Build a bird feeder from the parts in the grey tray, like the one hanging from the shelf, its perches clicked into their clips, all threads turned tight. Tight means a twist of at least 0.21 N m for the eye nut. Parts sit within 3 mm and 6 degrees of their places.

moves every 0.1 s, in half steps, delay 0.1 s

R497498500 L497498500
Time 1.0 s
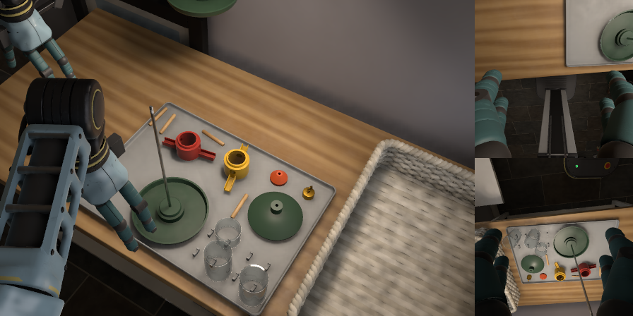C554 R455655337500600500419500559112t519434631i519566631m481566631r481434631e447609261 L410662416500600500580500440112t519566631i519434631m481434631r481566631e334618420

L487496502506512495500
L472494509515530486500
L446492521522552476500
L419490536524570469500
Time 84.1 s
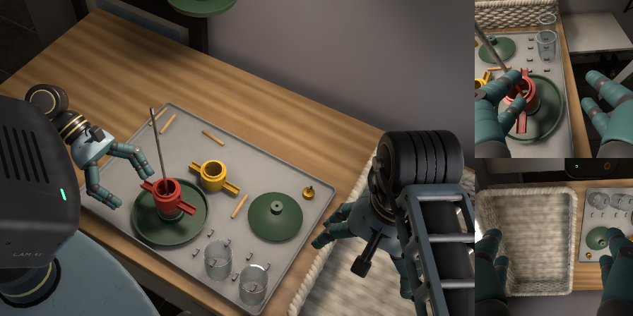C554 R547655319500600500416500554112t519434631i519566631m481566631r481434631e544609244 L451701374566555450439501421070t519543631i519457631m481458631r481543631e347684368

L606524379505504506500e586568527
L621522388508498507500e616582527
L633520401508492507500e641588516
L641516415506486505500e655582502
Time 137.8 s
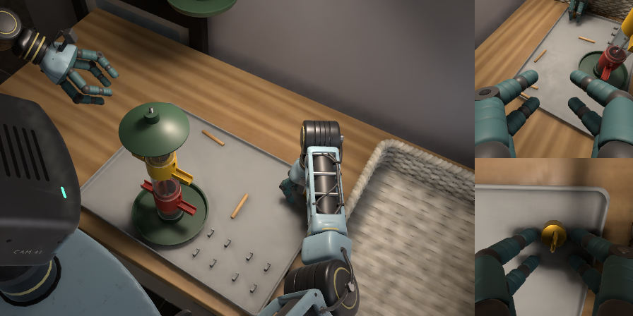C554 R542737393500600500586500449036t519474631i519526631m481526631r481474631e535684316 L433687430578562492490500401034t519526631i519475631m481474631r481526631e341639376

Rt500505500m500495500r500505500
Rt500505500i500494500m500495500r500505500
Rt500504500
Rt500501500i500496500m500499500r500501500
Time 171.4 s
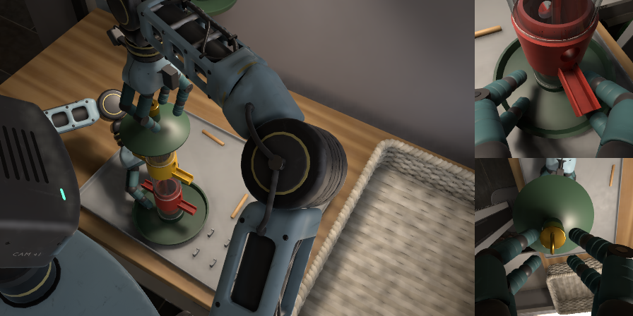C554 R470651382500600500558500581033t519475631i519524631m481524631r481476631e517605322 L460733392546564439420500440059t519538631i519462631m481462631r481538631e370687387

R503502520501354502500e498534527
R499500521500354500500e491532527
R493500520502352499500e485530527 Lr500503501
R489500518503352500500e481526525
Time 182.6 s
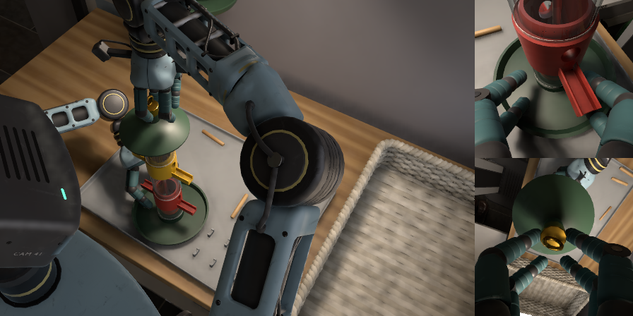C554 R470652383500600501522499598023t518480631i519519631m481515630r481484630e516605322 L460733392546564439420500440059t519538631i519462631m481462631r481538631e370687387

R487500482498636501500t500508498i500490497m500493498r500507498e476468478
R483500488498636501500t500509498i500489497m500494498r500506498e479478486
R481498492500636500500t500507498i500490497m500497499r500503499e480486493
R481498495500636500500t501506498i500492497m500501500r500499500e486496501
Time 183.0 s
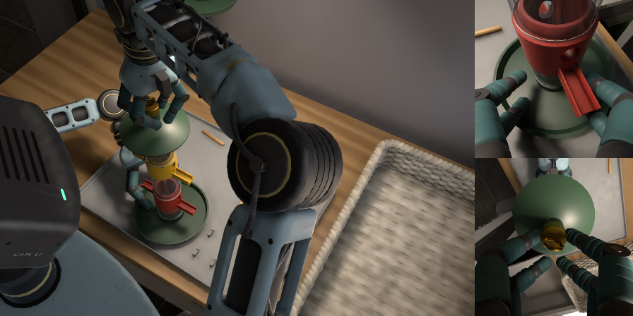C554 R468652380500600500586500551021t518481631i519519631m481510628r481490628e513599318 L460733392546564439420500440059t519538631i519462631m481462631r481538631e370687387

R480500500500638500500t501504499i500494498m500504501r500496501 Lm500499500
R481500502498630501500t501503499i500496499m500506502r500494502
R487498502500592500500t500502499i500497499m500506502r500494502
R494498502500548500500
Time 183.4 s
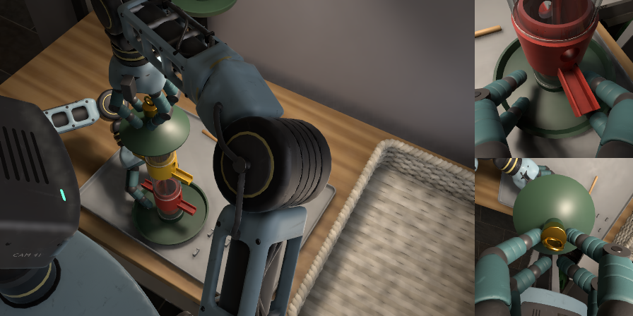C554 R465652380500600500596500473022t518481631i519519631m481512629r481488629e509598318 L460733392546564439420500440059t519538631i519462631m481462631r481538631e370688387

Rt500504499i500495499m500501500r500499500
Rt500507498i500491497m500496498r500504498
Rt500508497i500488496m500493497r500507497
hold
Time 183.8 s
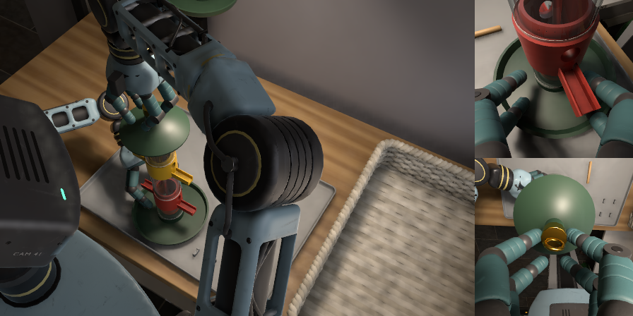C554 R464652380500600500589500454022t518481631i519520631m481514629r481486629e508598318 L460733392546564439420500440059t519538631i519462631m481462631r481538631e370688387

Rt500504499i500494498m500499500r500501500
Rt500499500i500501500m500504502r500496502
Rt500497500i500503500m500507502r500493502
Rt500495500i500504500m500508501r500492501
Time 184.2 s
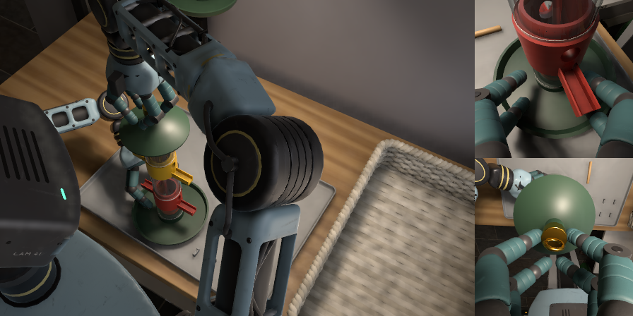C554 R464652380500600500589500454023t518481631i519520631m481510628r481489628e508598318 L460733392546564439420500440059t519538631i519462631m481462631r481538631e370688387

R505500496500474500500i500504500m500507501r500493501
R514500495500428500500m500506501r500494501e522510506
R519500495500386500500i500501500m500506501r500494501e534518509
R523500497500364500500t501500500m500505501r500495501e538526514
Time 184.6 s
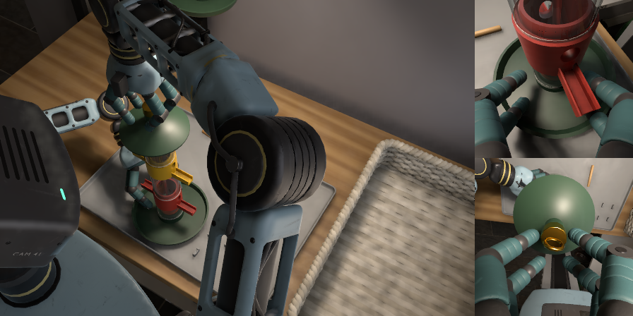C554 R464652380500600500595500468032t518476631i519524631m481519630r481481630e509598318 L460733392546564439420500440059t519538631i519462631m481462631r481538631e370688387

R524502502501356502500m500504501e538532517
R522502506501354502500e533534520
R521500511501354502500e526534521
R517500515502354499500r500499500e518536524
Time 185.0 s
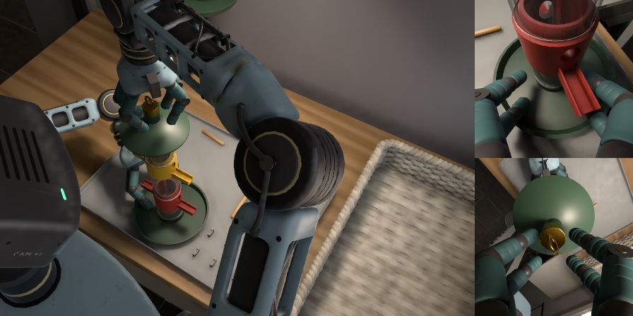C554 R468652380500600500588500548032t519476631i519524631m481523631r481477631e516603321 L460733392546564439420500440059t519538631i519462631m481462631r481538631e370688387

R513500518502354499500e511536524
R507500520502354499500m500501500e504536525
R503500520500354500500e497534525
R499502521501354502500e492532526 Lm500499501r500503501
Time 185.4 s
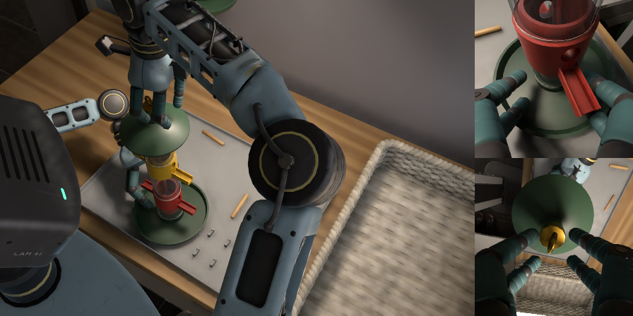C554 R471652384500600500519500598032t519476631i519524631m481524631r481476631e518609325 L460733392546564439420500440059t519538631i519462631m481462631r481538631e370687387

R496502518500380500500e490526520
R497500510500426500500e491514512
hold
hold
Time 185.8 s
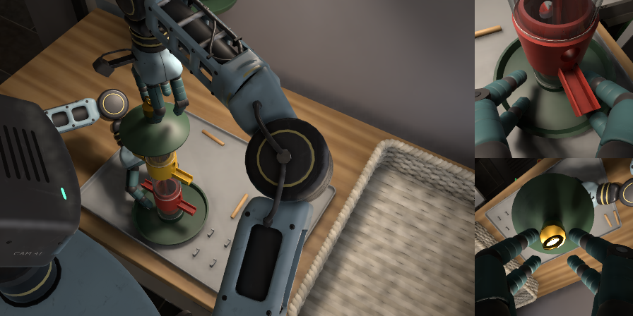C554 R470652387500600500450500586032t519476631i519524631m481524631r481476631e516613328 L460733392546564439420500440059t519538631i519462631m481462631r481538631e370687387

hold
Lm500499500
Rt500504500i500495500m500496500r500504500
R500500497
Rt500504500i500495500m500496500
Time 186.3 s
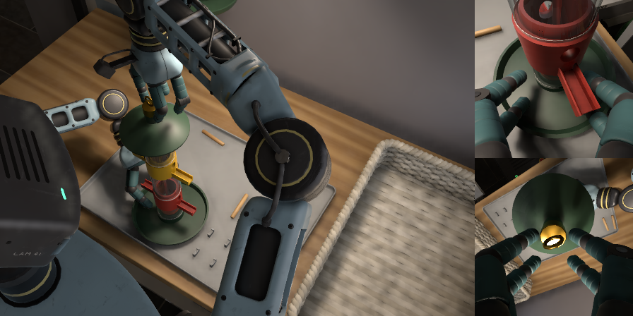C554 R470652387500600500447500585031t519477631i519524631m481524631r481476631e516613328 L460733392546564439420500440059t519538631i519462631m481462631r481538631e370687387

Rt500504500i500495500m500496500r500504500
Rt500499500i500495500m500496500
Ri500501500m500496500r500504500
Ri500501499m500496500r500504500 Lr500503500
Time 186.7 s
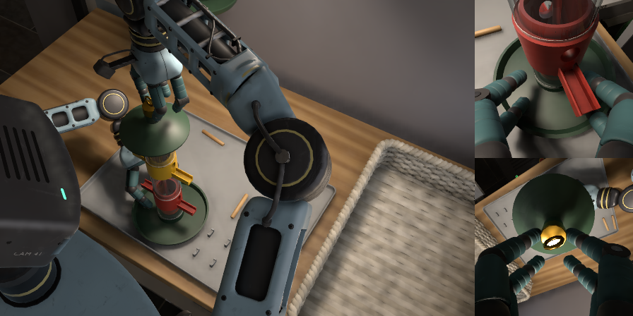C554 R470652387500600500447500585023t519480631i519519631m481519631r481481631e516613328 L460733392546564439420500440059t519538631i519462631m481462631r481538631e370687387

R502500496m500496500
Rm500496500r500504500
Rm500496500
Ri500501500m500496500r500504500
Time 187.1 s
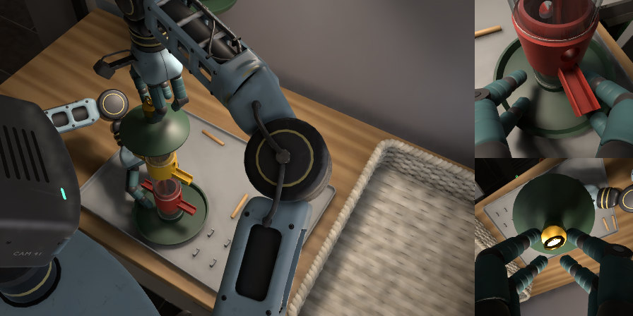C554 R470652387500600500447500585026t519478631i519521631m481515631r481485631e517613328 L460733392546564439420500440059t519538631i519462631m481462631r481538631e370687387

Rm500496500r500504500
Rm500501500
Rr500504500
hold
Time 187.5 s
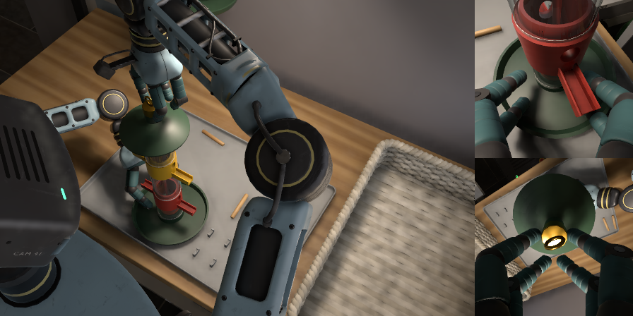C554 R470652387500600500447500585027t519478631i519522631m481511631r481490631e517613328 L460733392546564439420500440059t519538631i519462631m481462631r481538631e370687387

Rr500504500
Rr500504500
R502500499500502500500
R504500495500526500500t500510497i500485495m500485494r500513494
R504500489500556500500t500503500i500497500m500497500r500502500
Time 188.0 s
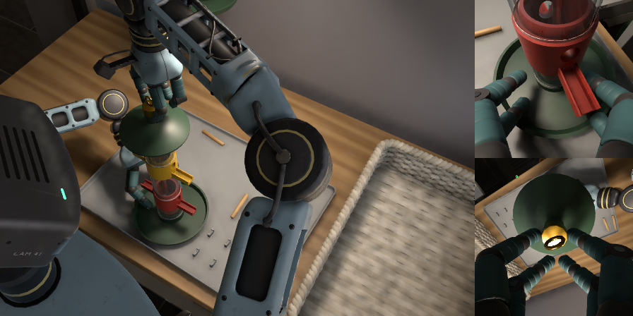C554 R470652387500600500447500585027t519478631i519522631m481513631r481494631e517613328 L460733392546564439420500440059t519538631i519462631m481462631r481538631e370687387

R505500486500578500500t500500501i500502501m500497501
R503498485500588500500t500497501e508482484
R502500483500590500500m500496500r500500501e505478484 Lm500499500
R499500483500590500500m500495500e504478482
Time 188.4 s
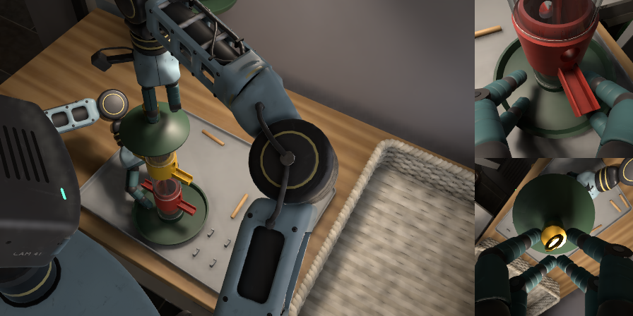C554 R471652385500600500483500599026t519479631i519522631m481510631r481496631e518611327 L460733392546564439420500440059t519538631i519462631m481462631r481538631e370687387

R498498484500590500500t500506499i500491498m500492497r500507497e502480483
R496498485500586500500t500518493i500473488m500475485r500525484e499482486
R497498490500564500500t500529486i500459476m500463471r500538469e499486488 Lr500503501
Rt500530483i500458471m500460465r500540464
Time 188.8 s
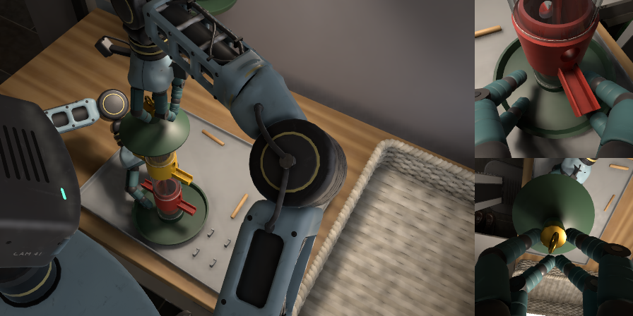C554 R470652383500600500535499593021t519481631i519518631m481507631r481496631e518608324 L460733392546564439420500440059t519538631i519462631m481462631r481538631e370687387

R500498497i500458471r500540464
hold
hold
R499498496500528503500
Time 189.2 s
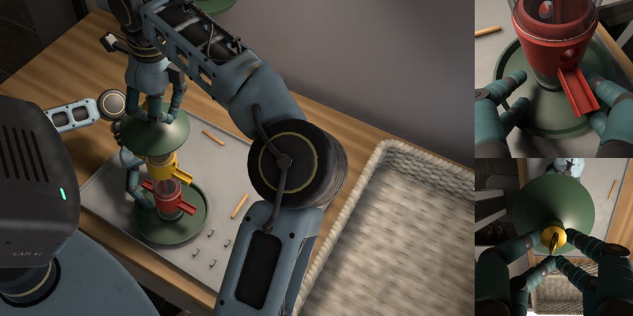C554 R470652382501600500549499587019t518482630i519517630m481506630r481497630e518607323 L460733392546564439420500440059t519538631i519462631m481462631r481538631e370687387

R496498491498554501500
R494498489498574501500
R492498489500580500500e488478487
R491498492500580500500e483476485
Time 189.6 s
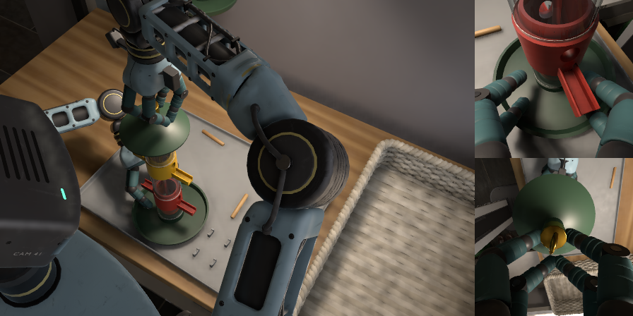C554 R469652381500600500569500573019t518482630i519517630m481506630r481497630e518606322 L460733392546564439420500440059t519538631i519462631m481462631r481538631e370687387

R490498493500580500500
R490498493498580501500
R489498496500582500500 Lm500500501
R489498496500582500500
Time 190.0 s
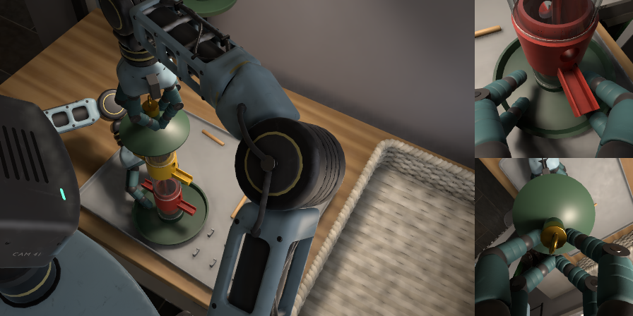C554 R467652380500600500594500533019t518482630i519518630m481506630r481497630e515602320 L460733392546564439420500440059t519538631i519462631m481462631r481538631e370687387

R489498498500578500500e477482490
R492498499501556502500
hold
hold
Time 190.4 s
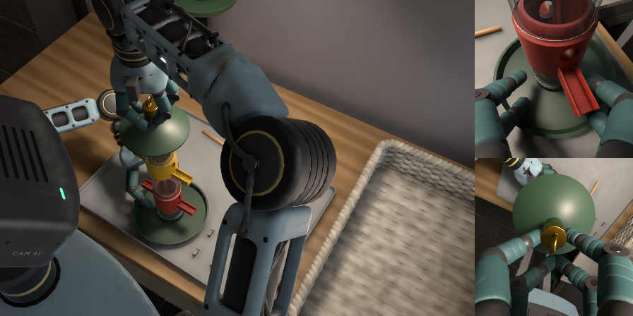C554 R465652380501600500599499490019t518483630i519518630m481506630r481497630e512599318 L460733392546564439420500440059t519538631i519462631m481462631r481538631e370687387

R502498499
Lr500503500
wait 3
R502496499i499458470 Lm500499500
hold
hold
Rt501522489i499466480m500468476r500532475
Rt500508497i500487495m500488494r500512493
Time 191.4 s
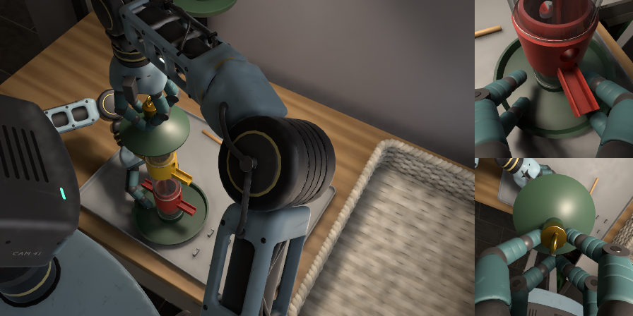C554 R465652380500600500599500486019t518482630i519518630m481506630r481497630e511599318 L460733392546564439420500440059t519538631i519462631m481462631r481538631e370687387

R502496499t500499500i500501500m500501500r500499500
Rt500497500i500503500m500503500r500497500
R502496499t500496500i500505500m500505500r500495500
Rt501489500i500511500m500516500r500480500
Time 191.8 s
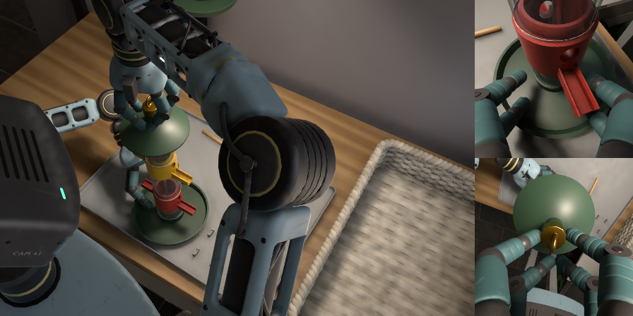C554 R465652380500600500599500486025t517479630i519520631m481509631r481494631e511599318 L460733392546564439420500440059t519538631i519462631m481462631r481538631e370687387

Rt501489500i500509500m500516500
Rt501495501i500503500
Rt500503501r500492500
hold
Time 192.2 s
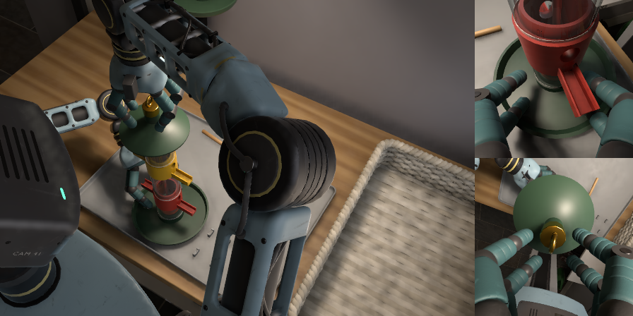C554 R465651380500600501599500486042t518470631i519528631m481524631r481476631e511599318 L460733392546564439420500440059t519538631i519462631m481462631r481538631e370687387

Rt500503500
Lm500500499r500502501
hold
hold
hold
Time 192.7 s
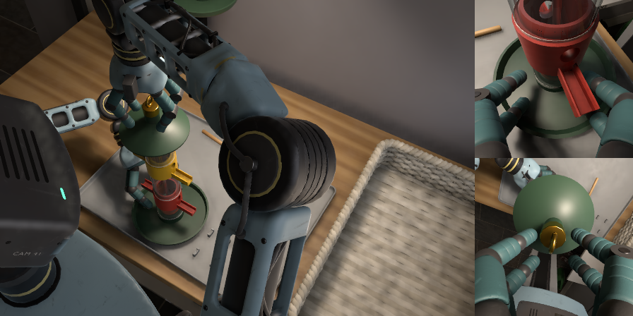C554 R465651380500600501599500486036t518474631i519527631m481526631r481474631e511599318 L460733392546564439420500440059t519538631i519462631m481462631r481538631e370687387

Lm500500501
R500500497
hold
R500500497
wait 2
R502468499 L499492498
R505436496503498500500 L495474504
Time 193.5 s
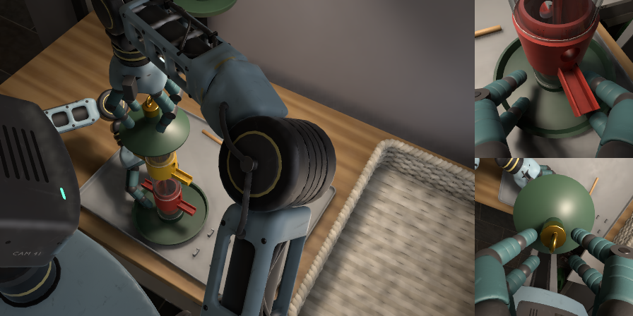C554 R465651380500600501599500486036t518474631i519527631m481526631r481474631e511599318 L460733392546564439420500440059t519538631i519462631m481462631r481538631e370687387

R520422493512488499500 L480450523500494500500
R541432484520478497500 L463432543500488500500r500499500
R578456473529468498500e578480431 L448416557500472500500
R609482465534460499500e615494410 L441406565500458500500r500498499
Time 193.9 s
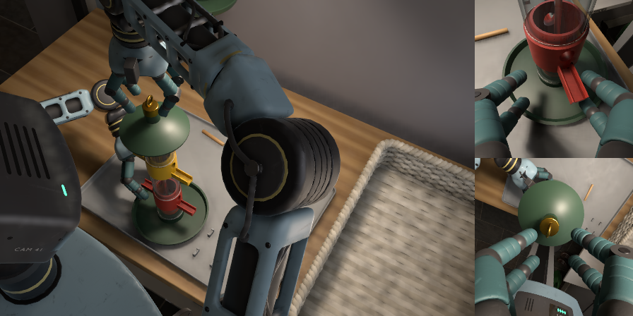C554 R468641379500600506600500491036t518474631i519527631m481526631r481474631e513596314 L457727396548564440422500437059t519538631i519462631m481462631r481540632e367684387

R628514457537456502500e638516397 L441400568500446500500
R632540452535456503500e644542393 L441400570499438498500
R628564450532460506500e638566390 L439406574498436497500
R620580449530464507500e624586388 L438410580498438494500
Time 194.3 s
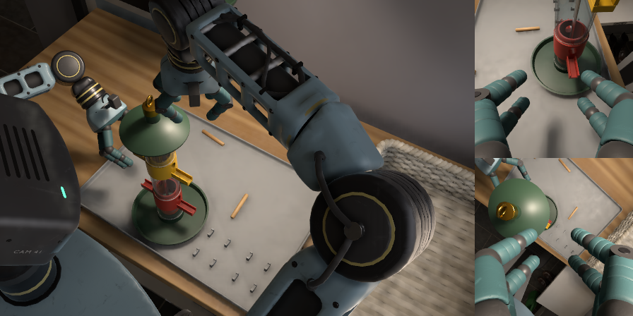C554 R488641374495596527599500516036t518474631i519527631m481526631r481474631e535597297 L447710408563565457443500418060t519538631i519462631m481462631r481538631e353671385

R615592450529468508500e608602385 L440412583499446496500
R612598450527472509500 L445416580499452496500
R612602452528478511500 L454430565500458497500
R614604456528482511500 L467448545500466497500
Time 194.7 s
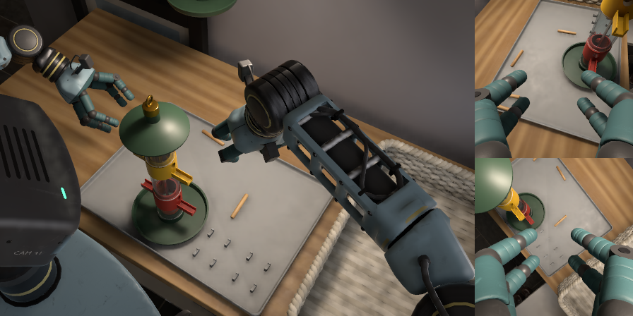C554 R508655367483589542593500536036t518474631i519527631m481526631r481474631e555614277 L437695423575563480474500403060t519538631i519462631m481462631r481538631e343649380

R617602459530486513500 L481468525500478500500
R618600463530490513500 L492486509500488500500
R617596469531494514500 L496496501500496500500
R611590474531496514500
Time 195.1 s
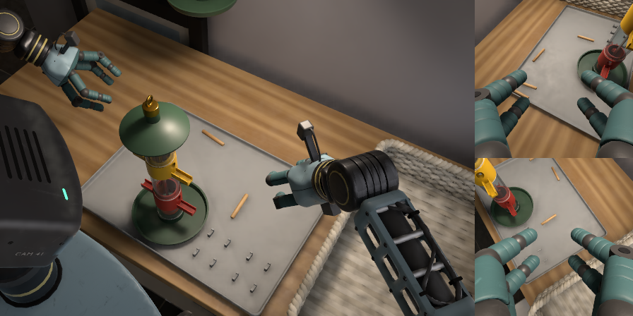C554 R528673360471579554589501546036t518474631i519527631m481526631r481474631e561637256 L433688430578562492489500401060t519538631i519462631m481462631r481538631e342638377

R591572478529496515500
R568552484527494512500
R540528490519496508500
R516512495510498503500 L499500498
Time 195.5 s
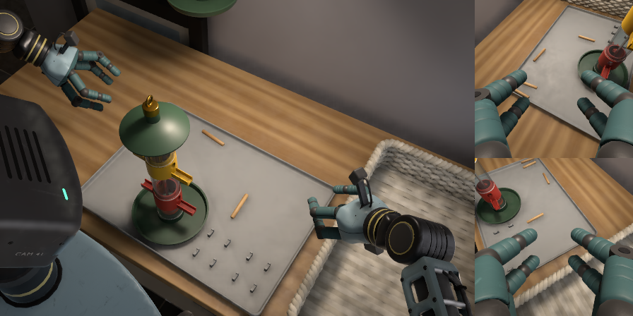C554 R544686357462565566587501549036t518474631i519527631m481526631r481474631e558647244 L433688430578562492490500401060t519538631i519462631m481462631r481538631e342638377

hold
hold
hold
hold
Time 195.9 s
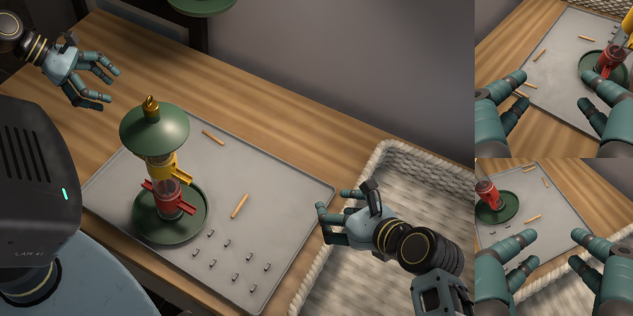C554 R546687357460561568587500550036t518474631i519527631m481526631r481474631e558648243 L433688430578562492490500401060t519538631i519462631m481462631r481538631e342638377

hold
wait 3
B503503500
B511513500
B520524500
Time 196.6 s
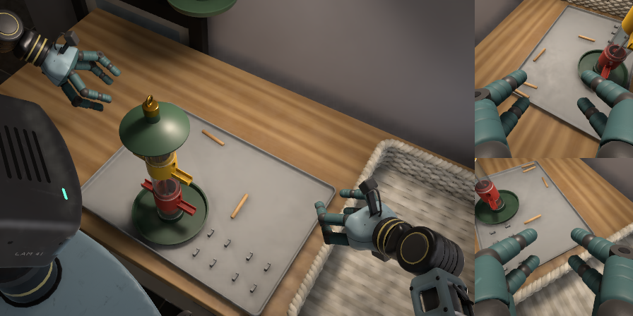C554 R546687357460561568587500550036t518474631i519527631m481526631r481474631e558648244 L433688430578562492490500401060t519538631i519462631m481462631r481538631e342638377

B525530499
B524528499
B516519500
hold
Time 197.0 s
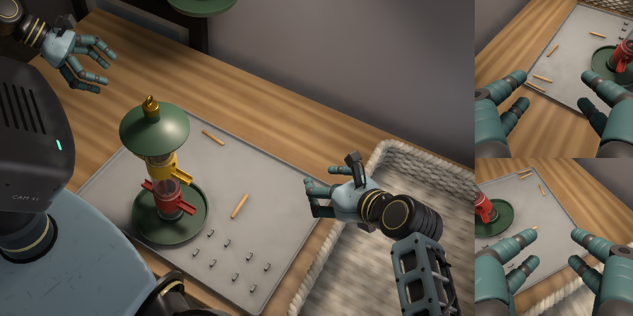C554 R541687372461562568587500550036t518474631i519527631m481526631r481474631e553648257 L428689445578562492490499401060t519538631i519462631m481462631r481538631e338638391

hold
hold
hold
hold
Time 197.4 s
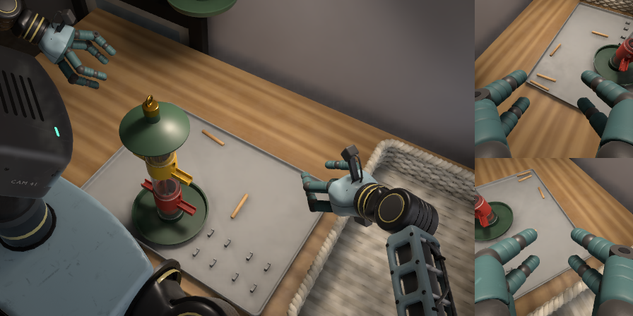C554 R541687371461561569587500550036t518474631i519527631m481526631r481474631e552648259 L428687445578562492489501401060t519538631i519462631m481462631r481538631e337637393

hold
hold
hold
hold
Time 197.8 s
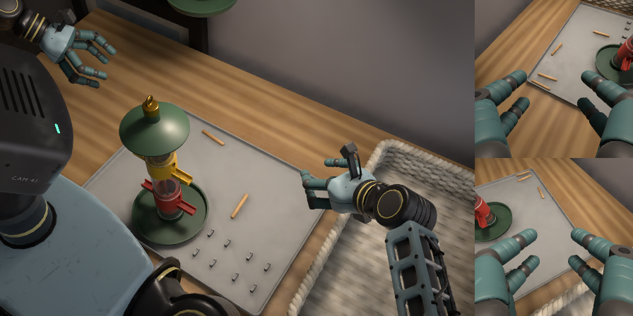C554 R541687374461562568587500550036t518474631i519527631m481526631r481474631e553648259 L428689447578562492490500401060t519538631i519462631m481462631r481538631e337638393

hold
hold
hold
R486492511503496500500t500505500i500496500m500496500r500505500
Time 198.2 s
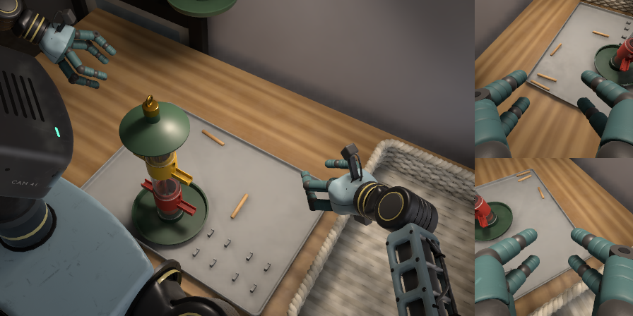C554 R541687373461562568587500550036t518474631i519527631m481526631r481474631e553648259 L428688446578562492490500401060t519538631i519462631m481462631r481538631e337638393

R468488527504490502500m500495500
R438498560504486502500t500505500i500496500r500505500
R414516588504486502500t500503500i500496500m500496500r500504500
R398538608506490505500m500497499r500504499
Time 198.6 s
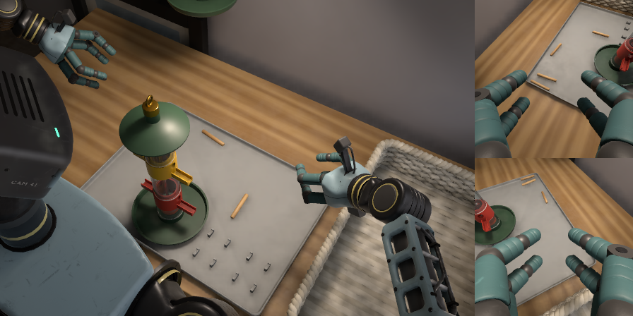C554 R536686377457560567584500554028t518479631i519523631m481522631r481478631e555646264 L428688446578562492490500401060t519538631i519462631m481462631r481538631e337638393

R396556614510492507500t500508498i500488497m500488497r500512496e524490637
R399570615514492509500t500502499i500497499m500497499r500504499e514512640
R406578614517490509500t500499501i500500501m500502501r500498501
R413584614517484512500t500496501m500505502
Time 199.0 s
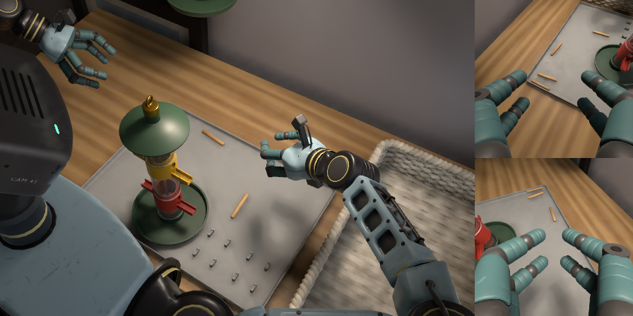C554 R519694397450556567581501559015t518484630i519516629m481514629r481486629e559644287 L428688446578562492490500401060t519538631i519462631m481462631r481538631e337637393

R419586615518478514500
R428588610519472515500
R436590601519472515500e422656605
R450584576517478515500
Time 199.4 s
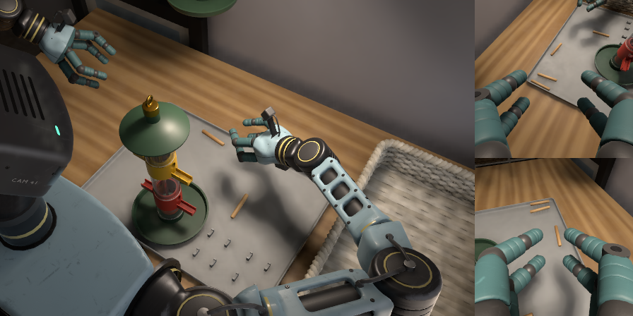C554 R504709417438545564572501569023t518480631i519519631m481519631r481481631e555661310 L428688446578562492490500401060t519538631i519462631m481462631r481538631e337638393

R462574549511486512500
R480548523
R490524507
hold
